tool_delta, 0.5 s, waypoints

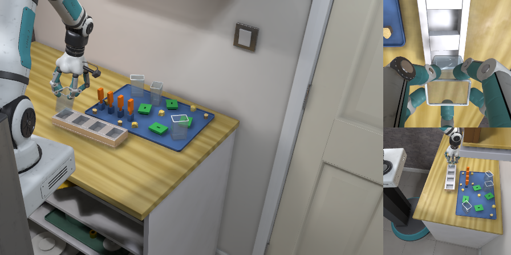R -371 763 1298, -21 98 -4, -96 -22 -16, 46, tips 0 -26 146, 25 -8 146, 21 29 146, -18 25 147, -33 -10 146. Base. Camera 894, 4 56 83, 100 -8 0

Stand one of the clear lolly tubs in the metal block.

R498492510499500499485t500509496i493508497m490487494r510486493l514505494 B500500500
